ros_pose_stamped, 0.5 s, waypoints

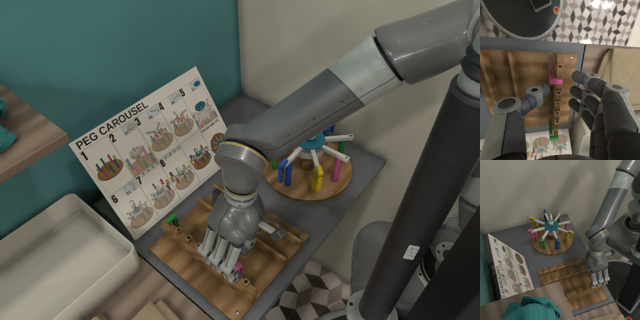R 17 433 124, -15 7 -99, -88 44 17, 38, tips 0 -32 176, 30 30 178, 0 30 178, -30 30 178. Base. Camera -388 292 847, 68 20 -71, 24 -97 -4
pose: {position: {x: 0.0174, y: 0.4328, z: 0.1238}, orientation: {x: 0.526, y: -0.847, z: -0.071, w: 0.043}}
gripper: {position: 0.0381}
thumb: {thumb_x: 0.0000, thumb_y: -0.0318, thumb_z: 0.1759}
index: {index_x: 0.0303, index_y: 0.0299, index_z: 0.1782}
middle: {middle_x: 0.0000, middle_y: 0.0296, middle_z: 0.1782}
ring: {ring_x: -0.0303, ring_y: 0.0296, ring_z: 0.1781}
base: {forward: 0.0000, left: 0.0000, turn_left: 0.000}

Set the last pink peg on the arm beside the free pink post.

pose: {position: {x: 0.0195, y: 0.4332, z: 0.0856}, orientation: {x: 0.524, y: -0.848, z: -0.072, w: 0.043}}
gripper: {position: 0.0382}
thumb: {thumb_x: 0.0000, thumb_y: -0.0319, thumb_z: 0.1759}
index: {index_x: 0.0303, index_y: 0.0299, index_z: 0.1783}
middle: {middle_x: 0.0000, middle_y: 0.0300, middle_z: 0.1782}
ring: {ring_x: -0.0303, ring_y: 0.0299, ring_z: 0.1782}
